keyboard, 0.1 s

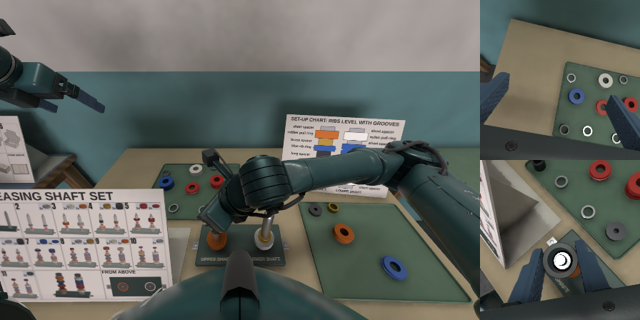R -71 342 210, -50 81 30, 50 -1 86, 35. L -409 168 388, 0 79 61, 100 0 0, 110. Base. Head 0 41. Camera 1365, 0 66 75, 100 0 0

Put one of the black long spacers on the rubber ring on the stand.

R> f13 x10
